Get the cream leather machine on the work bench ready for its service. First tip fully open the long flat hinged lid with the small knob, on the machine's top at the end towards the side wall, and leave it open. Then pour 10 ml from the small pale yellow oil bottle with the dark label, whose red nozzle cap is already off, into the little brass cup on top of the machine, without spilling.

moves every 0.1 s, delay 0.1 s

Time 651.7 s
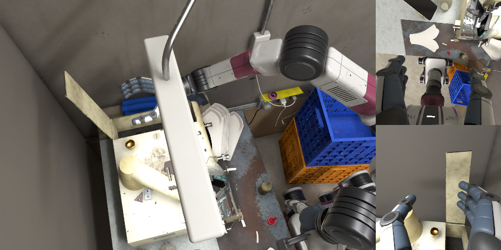C563 R461695365408503461461499592085t500444646i523547647m500547647r477546647e565636366 L562678271500600500476500597126t500576645i523426647m500426647r477426647e628604230

R559517503503485497500t500510499i500495500m500495500r500496500e510492514
R558517504503485497500t500510499e510494516
R558518504503485496500t500499500i500499500m500499500r500499500e508496514
R559518504503484497500t500506499i500495499m500495499r500495499e506499514
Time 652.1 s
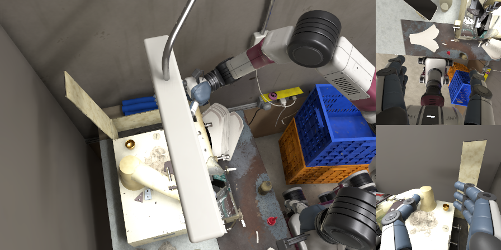C563 R486702366417509444444497583068t500454645i523540647m500540647r477539647e570632372 L562678271500600500476500597126t500576645i523426647m500426647r477426647e628604230

R558517502503485497500t500504500i500499500m500499500r500499500e504502513
R557519499503485497500i500499500e502503510
R555520494502486497500t500504500i500498500m500499500r500499500e500504508
R553522487502487497500t500502500i500501500m500501500r500501500e497506504
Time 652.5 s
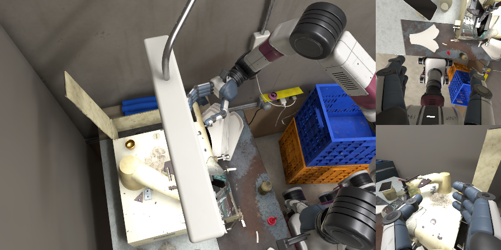C563 R511710367431515429428496569062t500458645i523538647m500538647r477537647e572631376 L562678271500600500476500597126t500576645i523426647m500426647r477426647e628604230

R552524481502488497500t500502500i500501500e494508500
R550526477502489498500i500501500m500501500e492511500
R549526475502489498500e491512500
R550525474502489498500e490515500
